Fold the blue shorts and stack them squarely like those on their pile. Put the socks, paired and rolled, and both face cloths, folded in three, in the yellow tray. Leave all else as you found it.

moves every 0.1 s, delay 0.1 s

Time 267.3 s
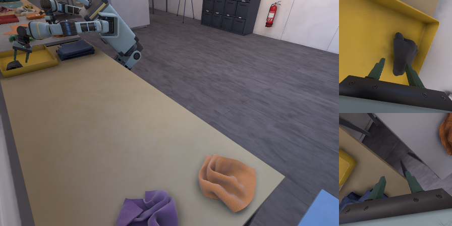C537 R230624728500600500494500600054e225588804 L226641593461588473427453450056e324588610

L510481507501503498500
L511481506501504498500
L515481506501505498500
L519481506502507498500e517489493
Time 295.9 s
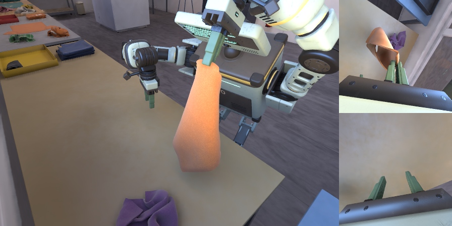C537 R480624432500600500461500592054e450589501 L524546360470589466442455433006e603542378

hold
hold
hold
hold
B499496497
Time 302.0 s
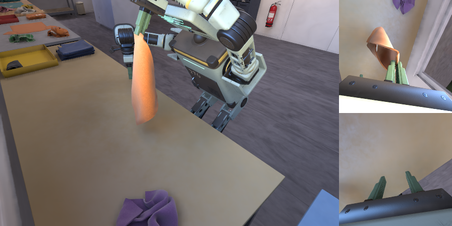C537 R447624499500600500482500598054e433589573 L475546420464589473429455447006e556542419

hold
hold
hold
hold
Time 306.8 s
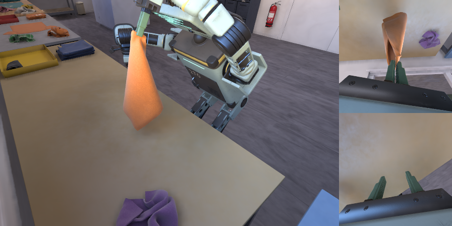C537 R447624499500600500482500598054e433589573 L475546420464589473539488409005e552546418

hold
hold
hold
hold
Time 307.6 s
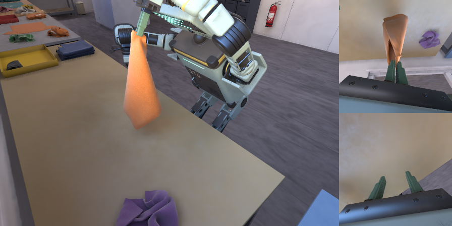C537 R447624499500600500482500598054e433589573 L475546420464589473539488409005e552546418

hold
hold
hold
hold
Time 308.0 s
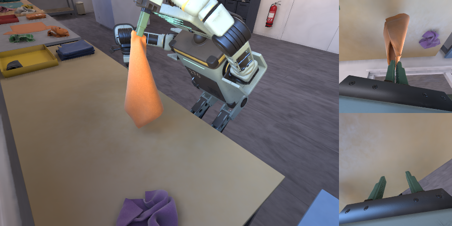C537 R447624499500600500482500598054e433589573 L475546420464589473539488409005e552546418

hold
hold
hold
hold
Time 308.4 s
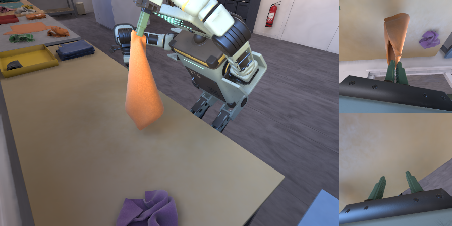C537 R447624499500600500482500598054e433589573 L475546420464589473539488409005e552546418

hold
hold
hold
hold
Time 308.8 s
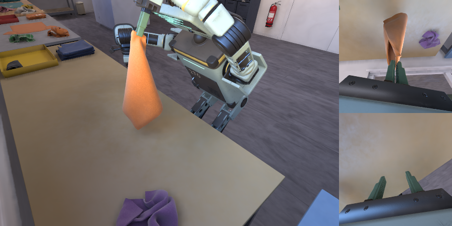C537 R447624499500600500482500598054e433589573 L475546420464589473539488409005e552546418

hold
hold
hold
hold
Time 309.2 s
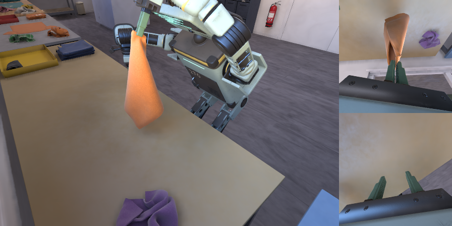C537 R447624499500600500482500598054e433589573 L475546420464589473539488409005e552546418

hold
hold
hold
hold
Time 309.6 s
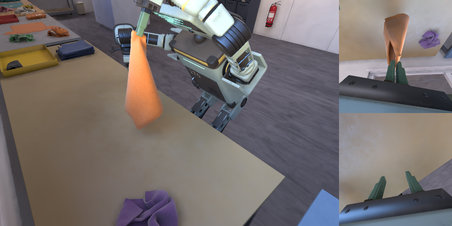C537 R447624499500600500482500598054e433589573 L475546420464589473539488409005e552546418

hold
hold
hold
hold
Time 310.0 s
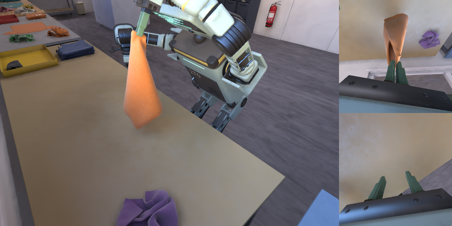C537 R447624499500600500482500598054e433589573 L475546420464589473539488409005e552546418

R499500499
R498501496498500501500
R496502492496500502500
R494502488494501503500e500500502
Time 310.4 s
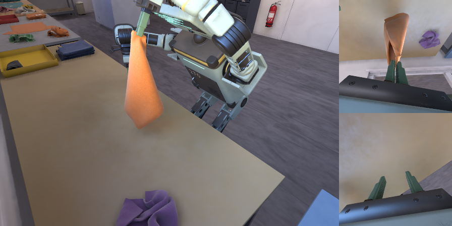C537 R447624498499600498482502598054e433589573 L475546420464589473539488409005e552546418

R492503484491501503500e500499503
R489503480489500504500e500500504
R486502477487500506500e500500503
R484500474485500507500e500500503
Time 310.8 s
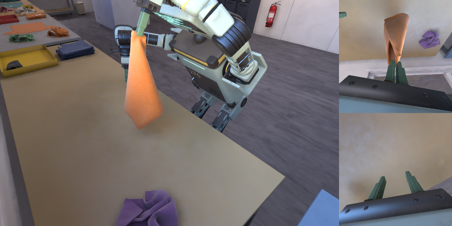C537 R443625491495599486482513598054e433589573 L475546420464589473540488409005e552546418

R482498471483499509500e500500504
R480495469482498510500e500500504
R480492467481496511500e499501504
R480489466480495512500e499502504
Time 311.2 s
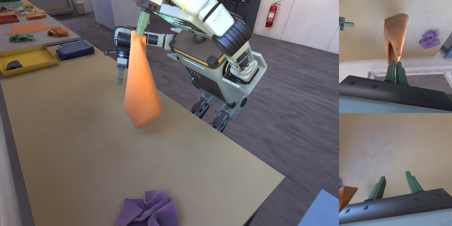C537 R436624479483591463478533592054e433589574 L475546420464589473539488409005e552546418

R482485467479493514500e499502505
R484481468479491515500e499501506
R488478470479490516500e499501506
R492476473479488517500e500502507
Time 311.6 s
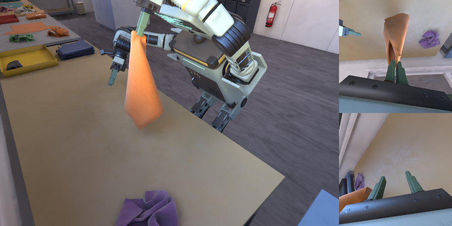C537 R427617462472568432458555572054e433589576 L475546420464589473539488409005e552546418

R498475475480486518500e500503506 Le500501500
R503474479481484518500e501504505
R510476483483483518500e501501506
R515478487484482518500e501502505
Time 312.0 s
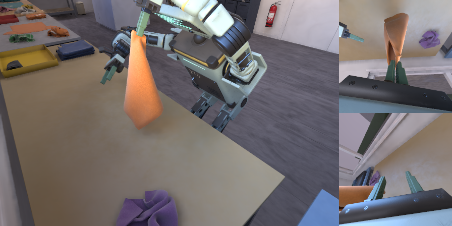C537 R427606452476537411430557543054e433590578 L475546420464589473539488409005e552546418

R521482490486481518500e500504506
R524486494487481518500e501502505
R528490498489481517500
R530494502491480516500
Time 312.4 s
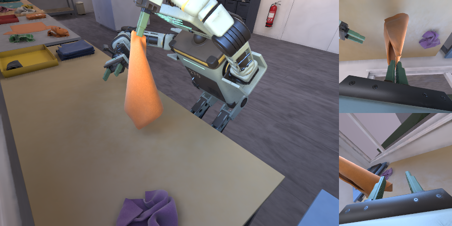C537 R436599448496513401409541509054e433591580 L475546420464589473539488409005e552546418

R530500505493480515500
R529502508494482514500
R528505510495483512500
R526508511496484511500e500503503 Le500501500
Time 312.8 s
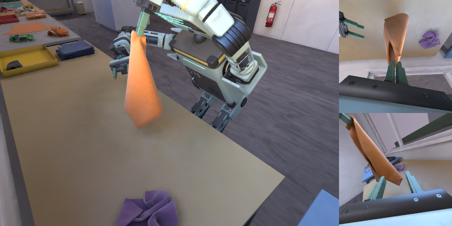C537 R448598451519505402404522483054e434591582 L475546420464589473539488409005e552546418

R523508511497485510500e500503502
R520509510499487508500e501501502
R516508509499489507500
R512507508499492506500
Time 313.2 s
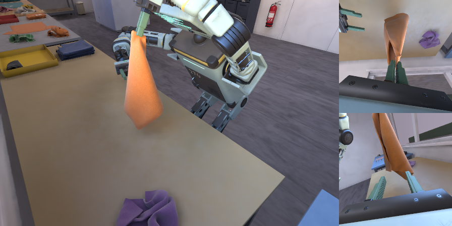C537 R459602456541505409409505459054e434592583 L475546420464589473539488409005e552546418

R509507506500494504500
R505503504500496502500
R502501502
hold
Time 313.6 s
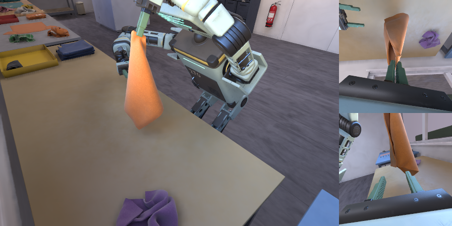C537 R462604458548507412412500452054e434592584 L475546420464589473539488409005e552546417

hold
hold
R503501495499499500493
R507502489498498499487
R509502484498498499500
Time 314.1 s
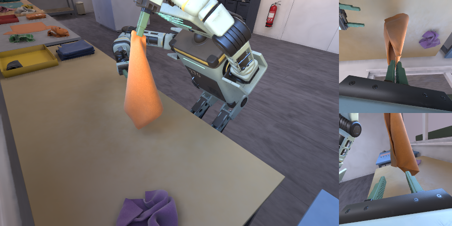C537 R463605458549507413413500451052e434592583 L475546420464589473539488409005e552545417

R510502482498499499493
R512502481498499499500
R512503480498498498494
R511502481498498498500
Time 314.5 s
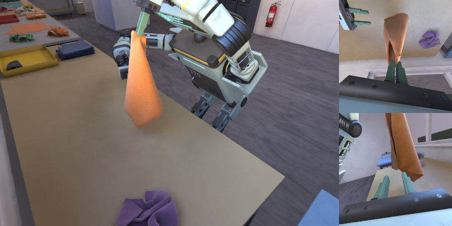C537 R468605450551503414414500449034e432596575 L475546420464589473540488409005e552545417

R511501483498499499500
R509501485
R508501487
R508501488
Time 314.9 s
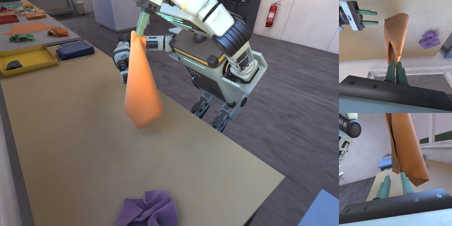C537 R472606443553500415415500447028e432600566 L475546420464589473540488409005e552545417

R507501488
R507501489
R506500490500500500497
R505500492
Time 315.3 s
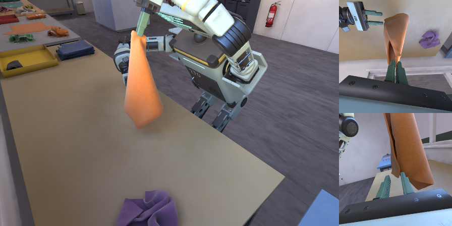C537 R476607437552500415415500448028e432601560 L475546420464589473540488409005e552545417

R503500494
R502500496
hold
hold
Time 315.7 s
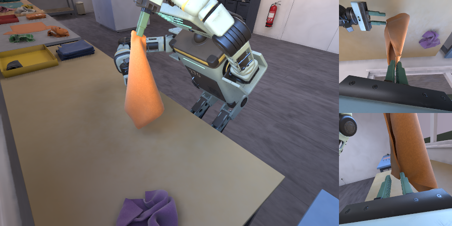C537 R477607435553500415415500447025e433602557 L475546420464589473539488409005e552545417

hold
hold
hold
hold
hold
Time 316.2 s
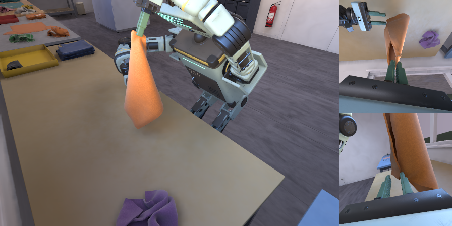C537 R477607434553500415415500447025e433602557 L475546420464589473539488409005e552545417

R497500503
R495501506
R494501507
R494502506
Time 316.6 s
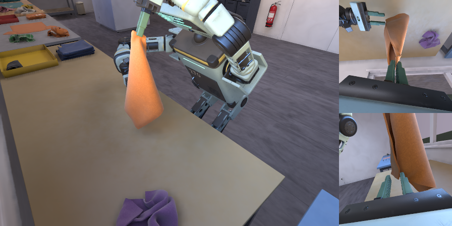C537 R476607436552500415415500448025e432602559 L475546420464589473539488409005e552545417

R494502503e499498504
R494503500e500498499
R495503498
R496502498
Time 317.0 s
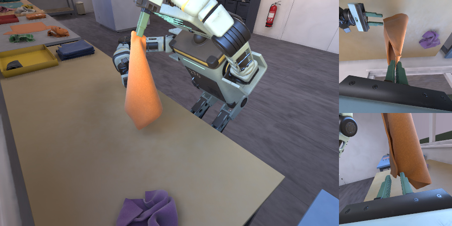C537 R473608437552500415415500448025e432601560 L475546420464589473539488409005e552546418

hold
R499501499
hold
R500500500
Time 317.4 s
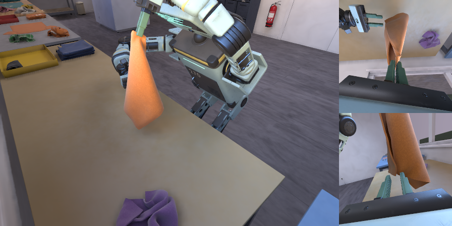C537 R472608437553500415415500447025e432601560 L475546420464589473539488409005e552546417

hold
hold
hold
hold
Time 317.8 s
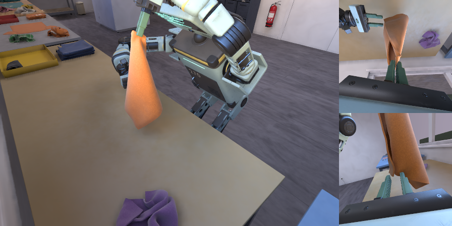C537 R472608437553500415415500447025e432601560 L475546420464589473540488409005e552546417

hold
hold
R502500498
R503499496
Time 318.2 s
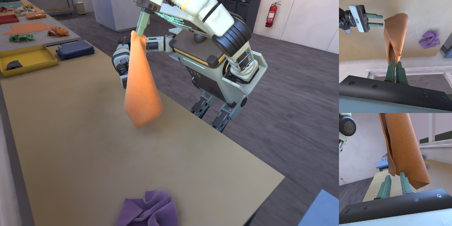C537 R472608437553500415415500447025e432601560 L475546420464589473539488409005e552546417

R505499494
R506499493
R507499492
R506499492
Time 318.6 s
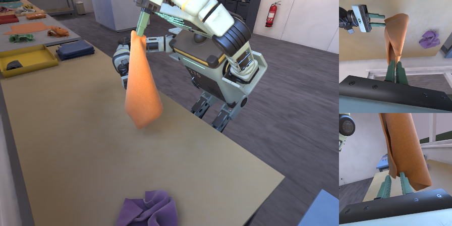C537 R475608434553500415415500447025e433602557 L475546420464589473540488409005e552546417

R505499494
R504499495
hold
hold
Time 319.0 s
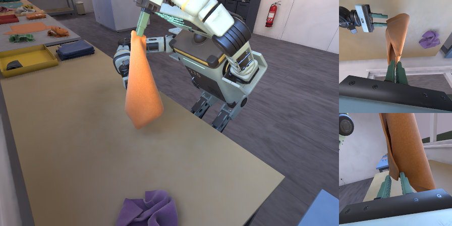C537 R477608431553500415415500447025e433602554 L475546420464589473539488409005e552546417

R500500500
hold
hold
hold
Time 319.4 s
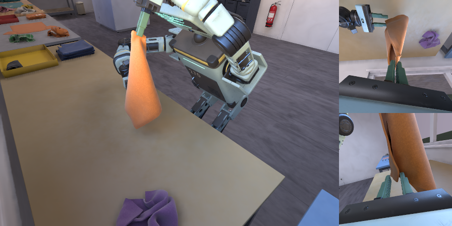C537 R477608431553500415415500447025e433602554 L475546420464589473539488409005e552546417

R501501498
R501501496500500500497
R502501496
R502501496500500500494
R500501497
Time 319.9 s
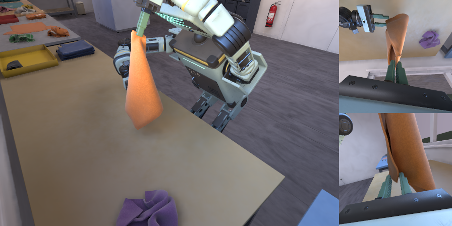C537 R477608430553500415415500447022e433602553 L475546420464589473540488409005e552546417

R498500498500500500494
R498500499
R498500499500500500496
R497500498
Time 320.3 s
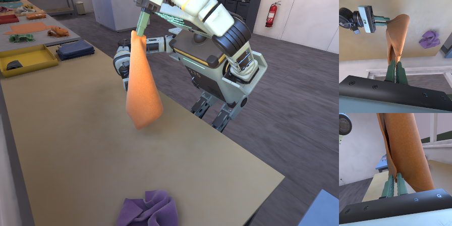C537 R477608429553500415415500447010e433602552 L475546420464589473539488409005e552546417

hold
R499500499
hold
hold
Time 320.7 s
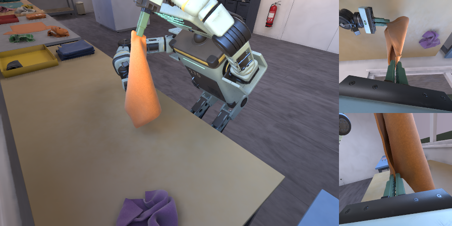C537 R476608428553500415415500447004e434602551 L475546420464589473539488409005e552546417

hold
hold
hold
hold
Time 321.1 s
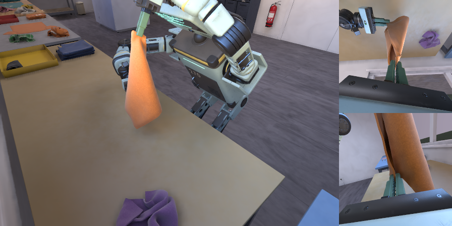C537 R476608428553500415415500447004e434602551 L475546420464589473539488409005e552546417

hold
hold
hold
hold
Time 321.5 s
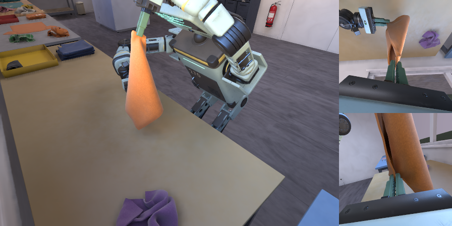C537 R476608428553500415415500447004e434602551 L475546420464589473539488409005e552546417

hold
hold
hold
hold
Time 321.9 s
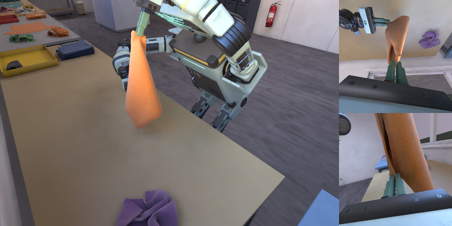C537 R476608428553500415415500447004e434602551 L475546420464589473539488409005e552546417

hold
hold
hold
hold
